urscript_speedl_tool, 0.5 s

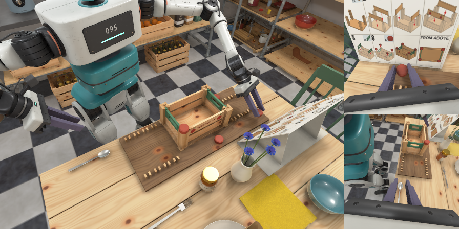R -325 560 422, 49 82 30, 52 0 -86, 27. L 425 722 626, 51 70 -49, -69 0 -72, 40. Base. Camera 801, 1 77 64, 100 -1 0

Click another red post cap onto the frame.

speedl(in_tool([0.000, 0.000, 0.000, 0.00, 0.00, 0.00]), a=5) # right
rq_move(201) # right
speedl(in_tool([0.030, 0.001, -0.030, 0.00, 0.00, 0.00]), a=5) # left
rq_move(196) # left
set_base([0.000, 0.000, 0.000])
